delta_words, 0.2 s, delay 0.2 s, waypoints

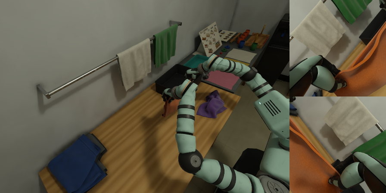R 233 589 753, -10 99 8, -80 -13 58, 3, tips 14 27 105, 19 42 106, 7 44 105. L 82 587 587, -9 99 11, 66 14 -74, 2, tips 14 -28 105, 18 -44 106, 1 -43 105. Base. Camera 1644, -6 68 73, 100 9 0

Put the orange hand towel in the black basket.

R right 1 away 1 tipnear 1 tipright 1 close 3t502532485i496477488m497490495 L away 1 tipaway 0 close 2t503467483i497524487m504510493 B542390503
